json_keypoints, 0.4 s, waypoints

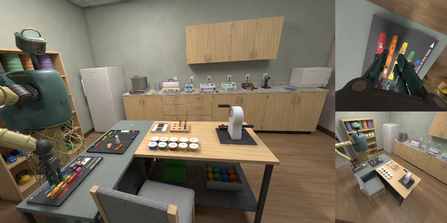R 511 -508 82, 1 0 -100, -100 -4 -1, 25. Base. Camera 1312 -1061 712, -16 93 -33, 99 15 -6
{"arm": {"points": [510.1, -508.5, 202.0, 533.5, -507.5, 82.2, 488.3, -509.1, 81.9]}, "base": [0.0, 0.0, 0.000]}

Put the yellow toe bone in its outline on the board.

{"arm": {"points": [495.4, -363.4, 223.5, 518.5, -363.1, 103.6, 473.3, -364.8, 103.4]}, "base": [-0.1, 0.0, -0.001]}
